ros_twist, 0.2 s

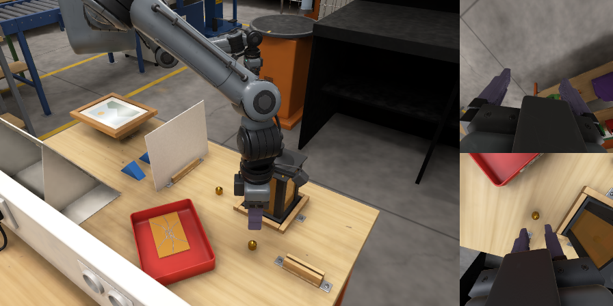R 290 -669 106, 0 0 -100, 28 96 0, 32. L 556 213 2, 0 0 -100, 0 -100 0, 94. Base. Camera 106 -1183 684, 20 78 -59, 97 -25 -1

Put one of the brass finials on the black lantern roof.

right_twist: {linear: {x: -0.008, y: -0.009, z: -0.186}, angular: {x: -0.01, y: 0.00, z: 0.77}}
right_gripper: {position: 0.032}
left_twist: {linear: {x: 0.000, y: 0.000, z: 0.000}, angular: {x: 0.00, y: 0.00, z: 0.00}}
left_gripper: {position: 0.094}
cmd_vel: {linear: {x: 0.000, y: 0.000}, angular: {z: 0.00}}
